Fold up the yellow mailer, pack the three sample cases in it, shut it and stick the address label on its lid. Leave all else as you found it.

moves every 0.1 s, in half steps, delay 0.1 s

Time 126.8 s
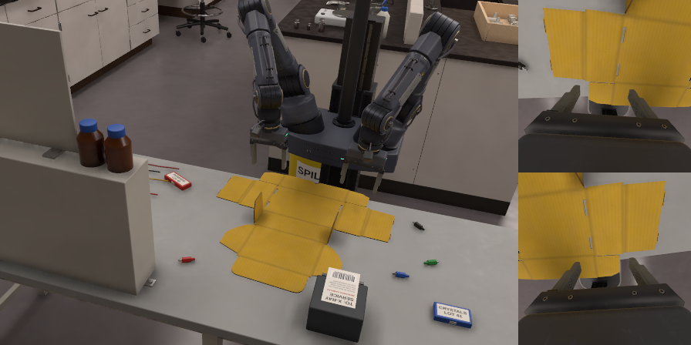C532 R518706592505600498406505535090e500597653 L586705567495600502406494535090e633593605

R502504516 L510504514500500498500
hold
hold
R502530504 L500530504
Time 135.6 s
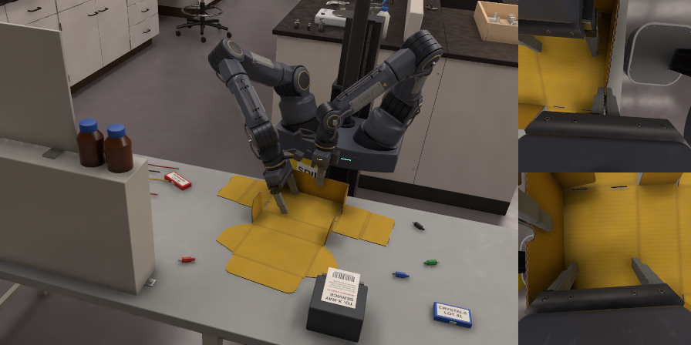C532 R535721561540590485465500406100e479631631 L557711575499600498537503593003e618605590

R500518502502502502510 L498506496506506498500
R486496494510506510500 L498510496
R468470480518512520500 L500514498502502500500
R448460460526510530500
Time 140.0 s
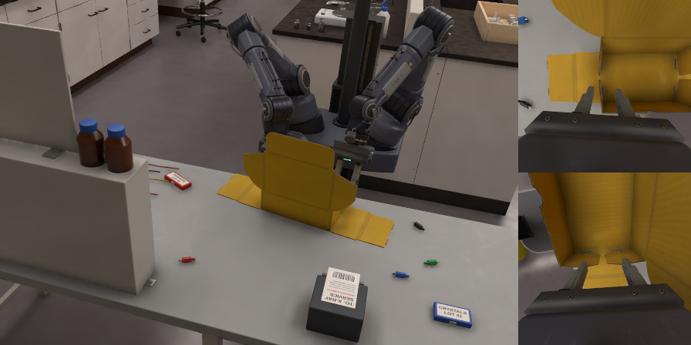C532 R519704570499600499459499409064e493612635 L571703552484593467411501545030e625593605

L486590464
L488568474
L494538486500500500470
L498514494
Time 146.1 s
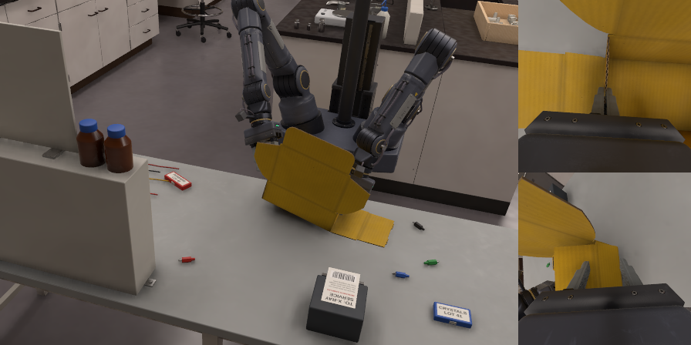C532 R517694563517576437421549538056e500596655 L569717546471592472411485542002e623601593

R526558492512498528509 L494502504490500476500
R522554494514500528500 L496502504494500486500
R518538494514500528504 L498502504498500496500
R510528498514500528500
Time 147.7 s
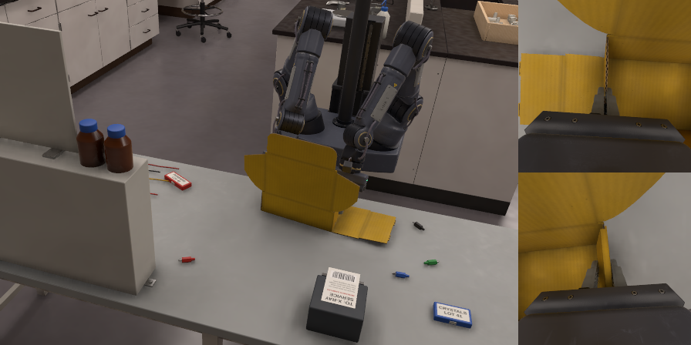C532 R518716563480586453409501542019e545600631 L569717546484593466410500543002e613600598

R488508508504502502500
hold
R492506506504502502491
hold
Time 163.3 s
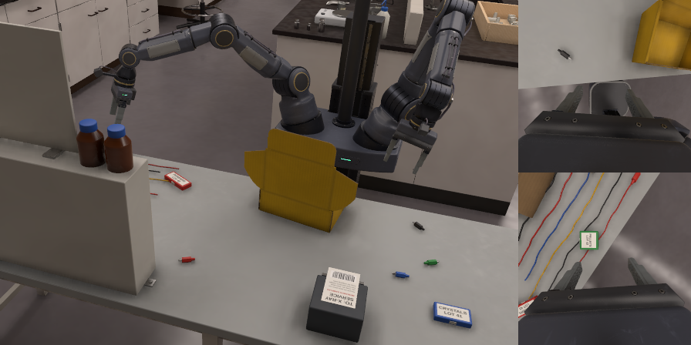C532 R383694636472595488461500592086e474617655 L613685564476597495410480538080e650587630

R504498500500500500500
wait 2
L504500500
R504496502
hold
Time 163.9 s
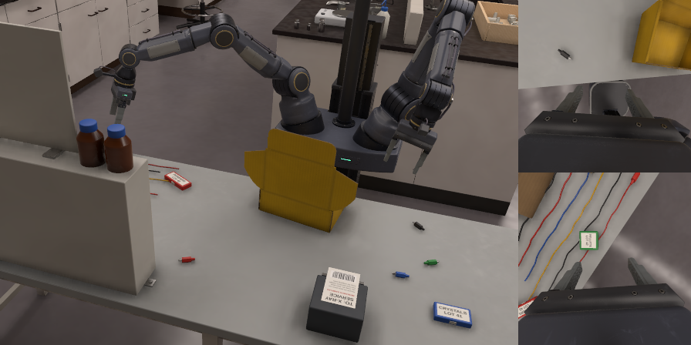C532 R383694635472595488461500592086e474617655 L613685564476597495410480538080e650587629

L504500502
R502498500
hold
B504501499
B515505495
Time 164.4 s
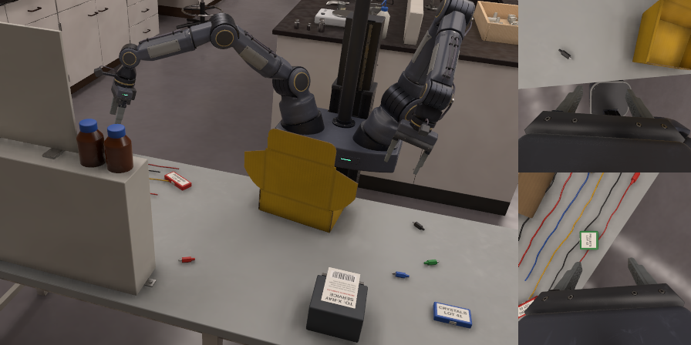C532 R383694635472595488461500592086e474617655 L613685564476597495410480538080e650587630

B530510489
B545514484
B553516481
B555516481
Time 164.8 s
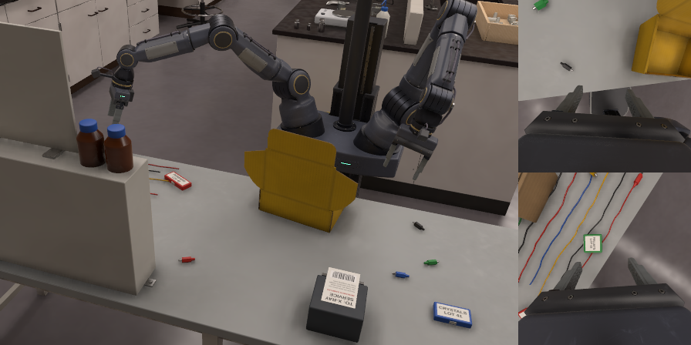C532 R381694628471595489464500593086e472617642 L609685549476597495411480541080e647587610

B549515483
B538512487
B524507491
hold
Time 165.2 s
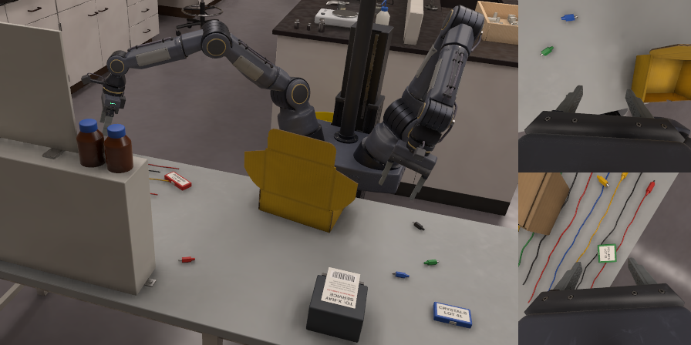C532 R377694618471595491468500595086e470617630 L601685528476597497413480545080e644587591

hold
hold
hold
hold
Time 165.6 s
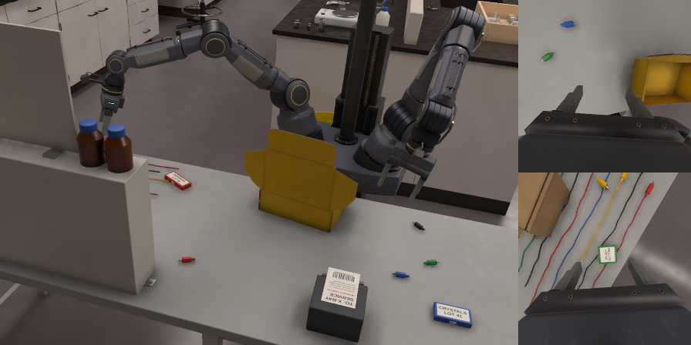C532 R377694619471595490469500595086e469617630 L601685528476597497413480545080e643587590

hold
hold
R494540502500502500497
R486580504
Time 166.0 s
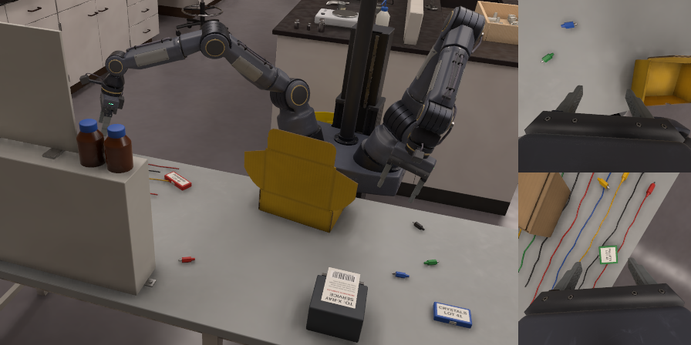C532 R377694618471595491469500595086e469618629 L601685528476597497413480545080e643587590

R484600504500502500500
R488586504498502502497
R494570502
R500556502500500502497
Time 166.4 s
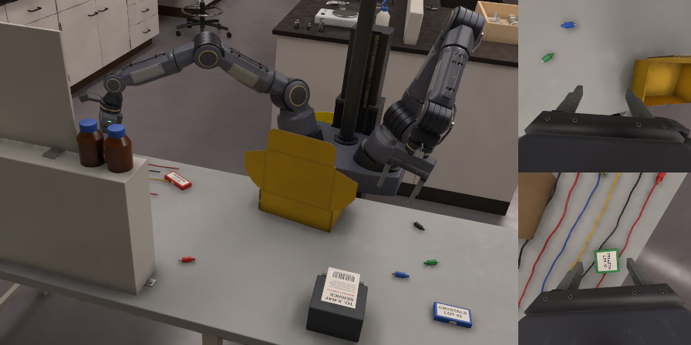C532 R374714618471595491470500596081e463628629 L601685528476597497413480545080e643587590

R502534500
R504516500500500500497
hold
R502498500500500500497
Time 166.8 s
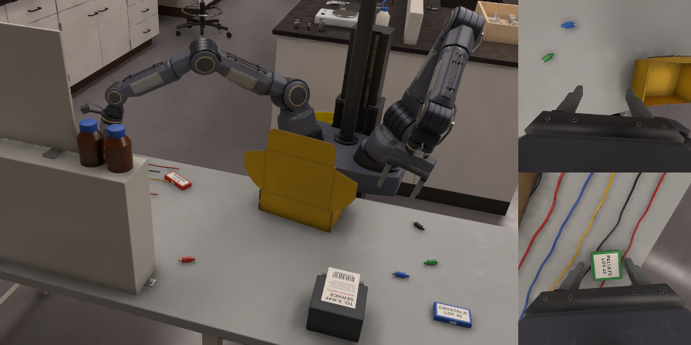C532 R374720618471595491470500595075e461630628 L601685528476597497413480545080e643587590

hold
R502496502500500500497
R502496502
R502496502500500500497
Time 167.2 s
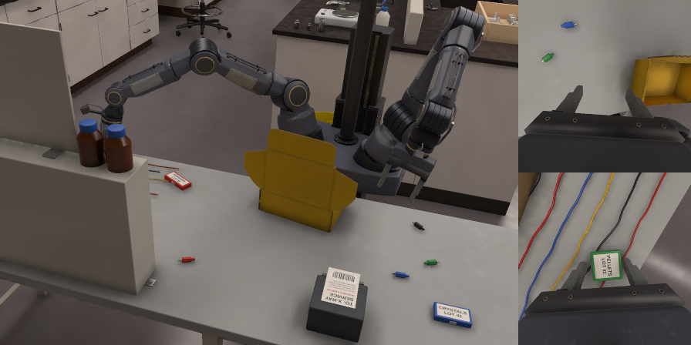C532 R374720618471595491470500595069e461630628 L601685528476597497413480545080e643587590

R502498500
R502498500500500500497
hold
R502498500500500502497
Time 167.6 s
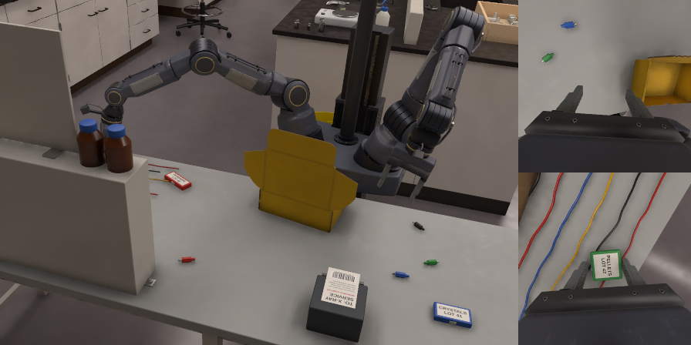C532 R374720618471595491470500595063e461630628 L601685528476597497413480545080e643587590

hold
R502496502500500500497
R502496502
R502498502500500500497
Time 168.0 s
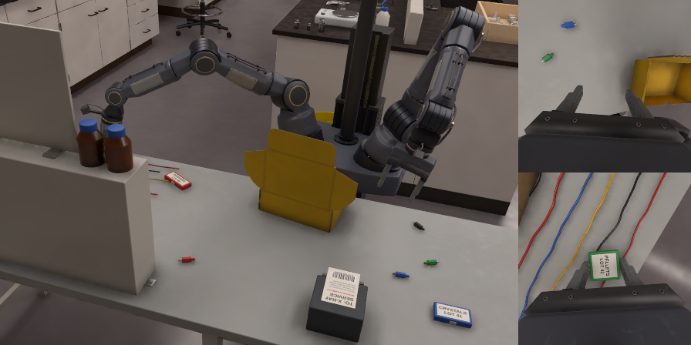C532 R374720618471595491470500595057e461630628 L601685528476597497413480545080e643587590

R502494500
R502472500500500500497
R502444500
R502412502500500500497
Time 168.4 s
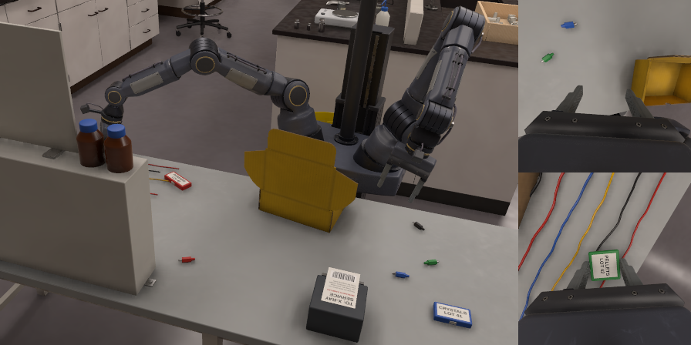C532 R374717618471595491470500595055e463628628 L601685528476597497413480545080e643587590

R510394498500500500497
R546398484500494500500
R590422467500488500497
R620452461500484500500
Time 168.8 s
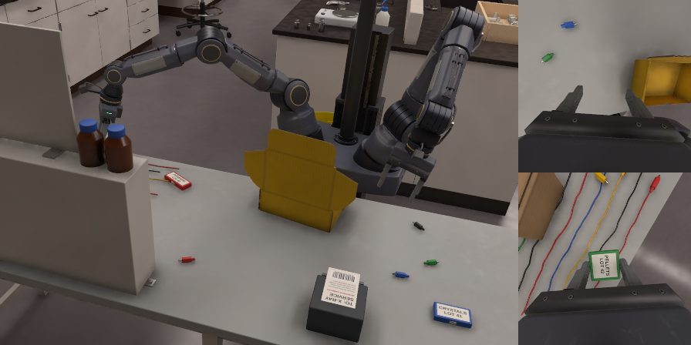C532 R379698616471595490468500595055e473613630 L601685528476597497413480545080e643587590

R632474463500482500500
R636490467500482500500e584426523
R638496467500482500500e580436529
R638500467500482498500e574446537
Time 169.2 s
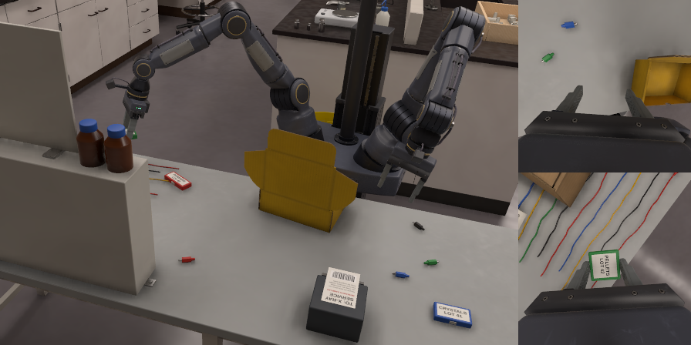C532 R406693609472595487456500590055e490597635 L601685528476597497413480545080e643587590

R640500467500480498500e570456547
R634500469500482500500
R634498469500482500500
R636498467500482498500
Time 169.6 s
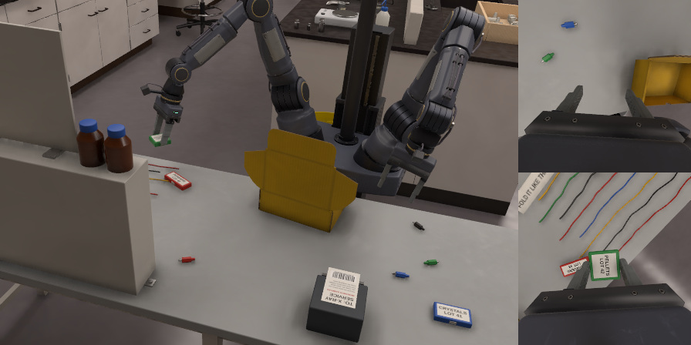C532 R434693602473595483445500583055e504589646 L601685528476597497413480545080e643587590

R636498467500482498500
R638500467500480498500
R636500469500480500500
R638498465500482500500
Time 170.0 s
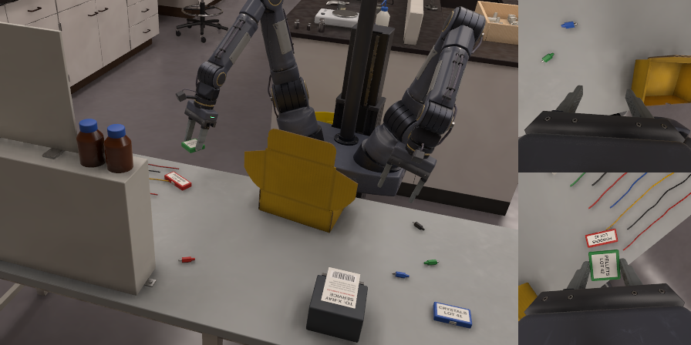C532 R462693595477595480434500575055e508587659 L601685528476597497413480545080e643587590

R636498463500482500500
R630498459500482498500
R628498451500482498500
R627498445500482498500
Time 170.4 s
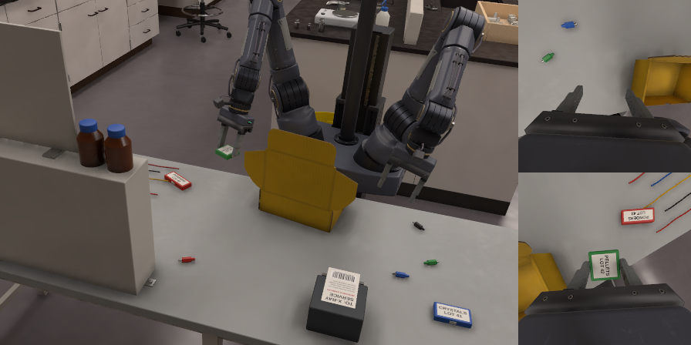C532 R490693586479595477425500566055e509587659 L601685528476597497413480545080e643587590

R627500443500482498500
R629500439500482498500
R629500437500482500500e561488425
R621500431498482498500e567494421
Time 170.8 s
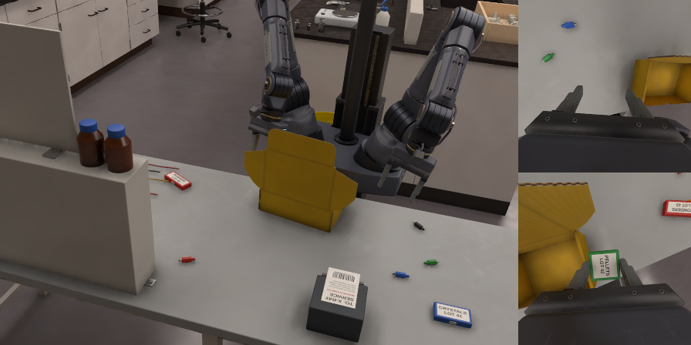C532 R516693574482595475417499555055e518585644 L601685528476597497413480545080e643587590

R609504423498482498500e565502417
R583510413500484498500
R557514413500488498500
R533512430500492498500
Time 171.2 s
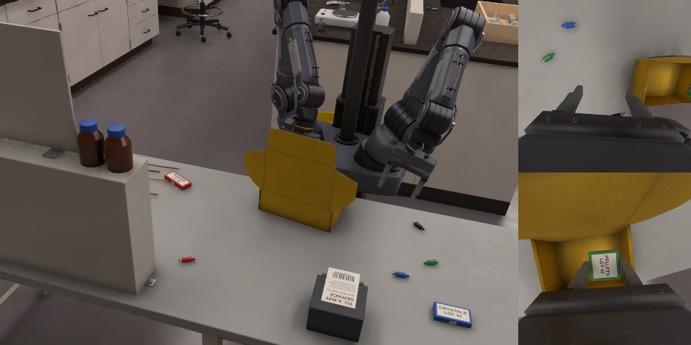C532 R535695558485595473411499545055e530586628 L601685528476597497413480545080e643587590

R516506458
R506500484
hold
R500500500
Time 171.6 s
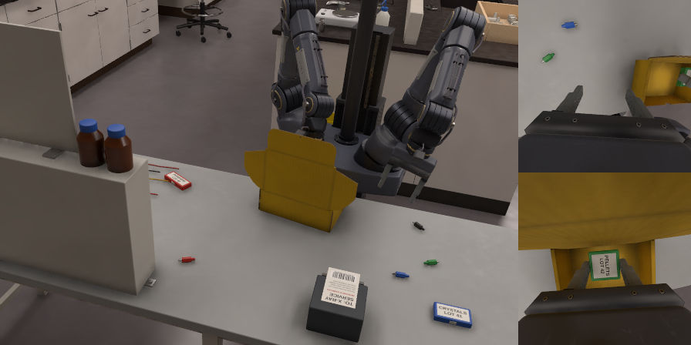C532 R539696550486595473410499543055e532588623 L601685528476597497413480545080e643587590

hold
R498506500
R496536500
R494572498498500500500
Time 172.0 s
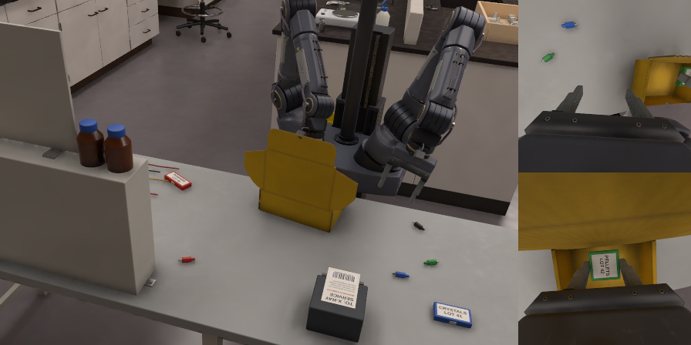C532 R539697550487595472410500543055e533588621 L601685528476597497413480545080e643587590

R496592500
R498590500
R500570502
R500550502500500500508
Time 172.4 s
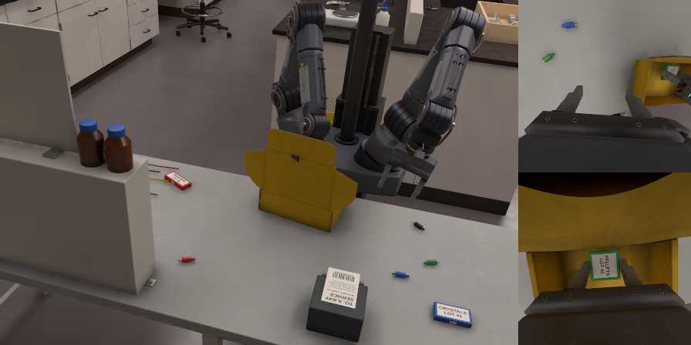C532 R538715550486595472410500543055e541595608 L601685528476597497413480545080e643587590

R500526504
hold
hold
hold
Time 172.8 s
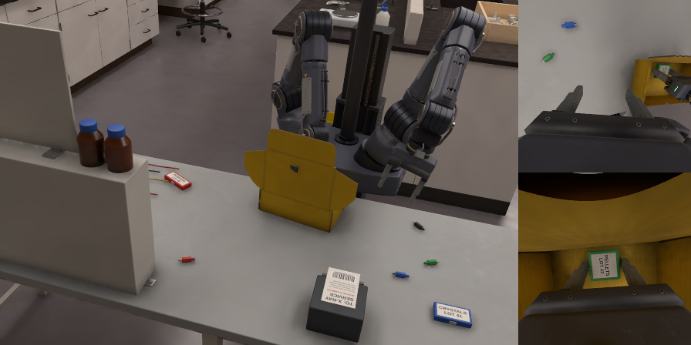C532 R538720550486595472410500543063e543597605 L601685528476597497413480545080e643587590

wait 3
R498500502
R496500504
hold
hold
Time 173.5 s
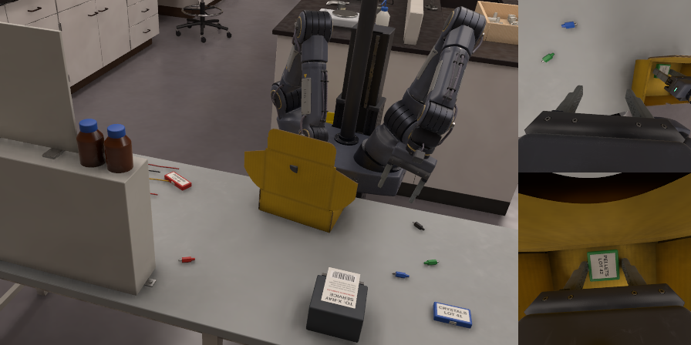C532 R538720550486595472410500543063e542597605 L601685528476597497413480545080e643587590

hold
R500468502 L514506478498478496500
R500432502 L528514450498454492500
R500394500 L529516416498438490500
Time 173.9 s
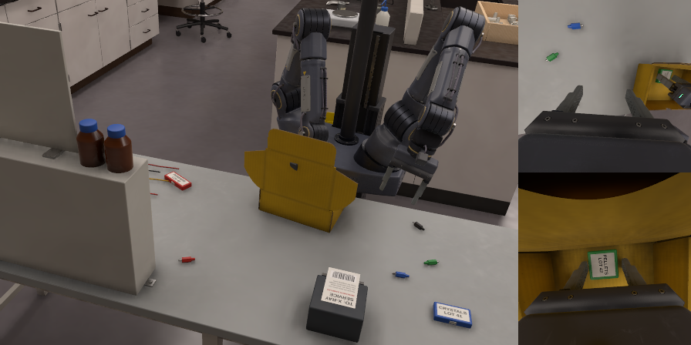C532 R538714550486595472410500543063e539593610 L604687523479598493407482532080e640586588

R496378510500500498517 L525514390496430488500
R480402548502498494500 L525512382496426488500
R459442590502498492500 L531512386494424488500
R433468603504498488500 L535510392494424488500
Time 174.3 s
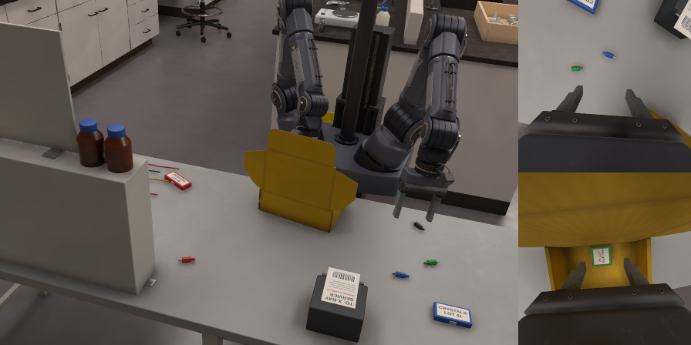C532 R534695559490596472409503542080e525586631 L609690500494598484402491481080e622589575

R415476593504498486500 L535510396494426486500
R397478577504498484500 L535510394496424486500
R389480565506498484500 L537510396496424488500
R383478555506498484500 L539514396494424488500
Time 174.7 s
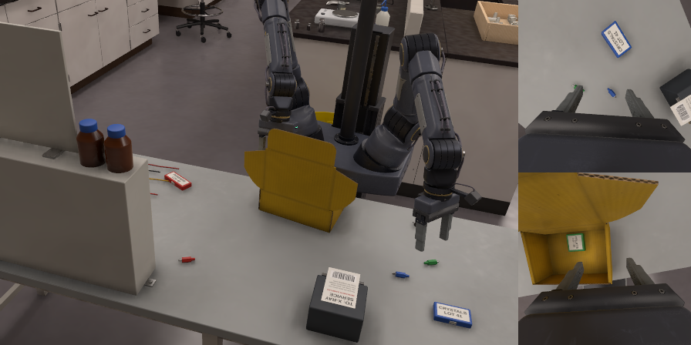C532 R514690575501597475410512541080e510586652 L617692478513598483425498433080e604602558

R388478545504496486500 L535520400494428488500
R392480531504498488500 L531532408496432488500
R406482515504498490500 L527538422496442490500
R432488505504498494500 L520534446496460494500
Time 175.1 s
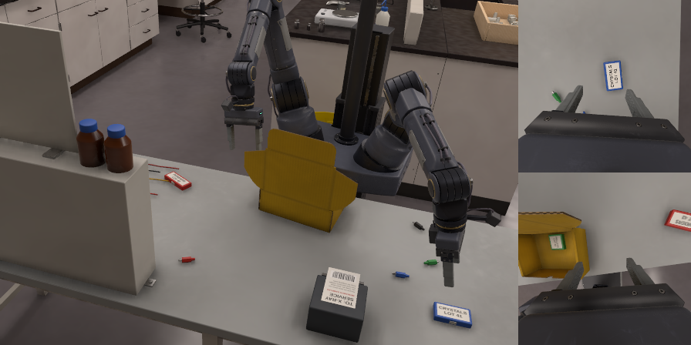C532 R493686581511597478410520540080e507587657 L623699459527596491464501407080e598624540

R460492504502498496500 L512518470496478496500
R484496504 L506504488496490498500
L502498496498496500500
L500498500
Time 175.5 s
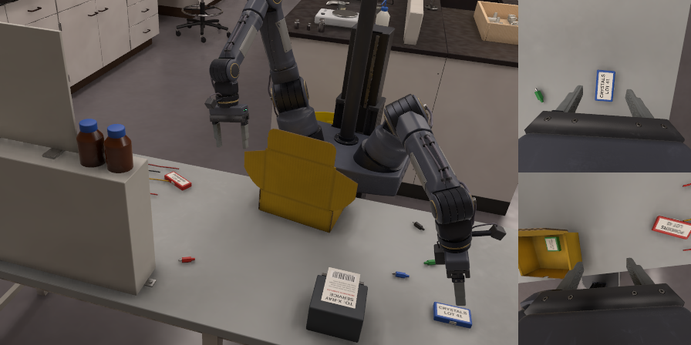C532 R487685581513597479410521539080e507587655 L624701455530595492475500403080e599631536

hold
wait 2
R502500502 L500498504
hold
hold
